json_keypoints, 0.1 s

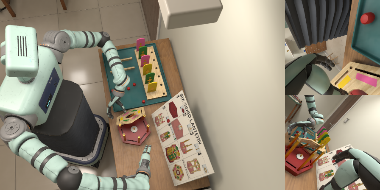R 584 -161 200, -3 32 -95, 7 94 32, 81, tips 13 -10 103, 18 89 104, 3 90 105. L 386 51 86, 53 -58 -62, 82 53 20, 62, tips 13 -2 105, 20 -76 105, 6 -77 106. Base. Camera 601 -368 1439, -7 38 -92, 97 23 2
{"right": {"points": [587.7, -199.9, 313.1, 580.8, -208.6, 183.5, 588.1, -113.6, 215.8], "thumb": [12.6, -10.4, 103.3], "index": [17.8, 89.0, 104.3], "middle": [3.4, 89.7, 105.3]}, "left": {"points": [322.7, 121.0, 160.2, 419.9, 72.8, 94.6, 352.3, 29.1, 77.9], "thumb": [12.8, -1.6, 104.6], "index": [20.4, -76.4, 105.1], "middle": [5.5, -76.6, 105.6]}, "base": [0.0, 0.0, 0.000]}

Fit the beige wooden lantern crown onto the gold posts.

{"right": {"points": [587.6, -200.1, 313.2, 580.7, -208.7, 183.5, 588.0, -113.8, 215.8], "thumb": [12.6, -10.3, 103.3]}, "left": {"points": [323.5, 119.7, 158.5, 421.1, 71.6, 93.2, 353.2, 27.8, 76.2], "thumb": [12.9, -1.7, 104.7], "index": [20.3, -77.1, 105.8], "middle": [5.5, -76.8, 105.6]}, "base": [0.0, -0.1, 0.000]}
